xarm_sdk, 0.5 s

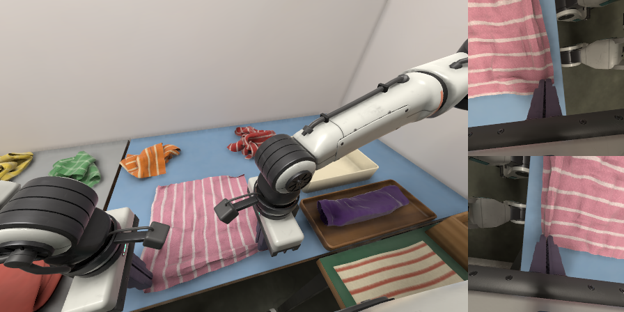R 287 -126 24, 0 0 -100, 100 -2 0, 2. L 281 130 25, 0 0 -100, -100 2 0, 2. Base. Head -15 42. Camera 151 -22 438, 72 -19 -67, -26 -97 0
right.set_servo_cartesian([287.2, -126.5, 23.7, -179.9, 0.1, 89.0])
right.set_gripper_position(15)
left.set_servo_cartesian([280.6, 130.0, 24.9, -179.8, -0.2, -91.3])
left.set_gripper_position(10)
base.move(0.0, 0.0, 0.0)
head.move(-15.1, 42.0)

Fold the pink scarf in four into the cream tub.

right.set_servo_cartesian([295.1, -128.1, 44.0, -177.7, 0.2, 89.0])
right.set_gripper_position(26)
left.set_servo_cartesian([290.1, 129.8, 45.4, -181.9, 0.3, -90.8])
left.set_gripper_position(26)
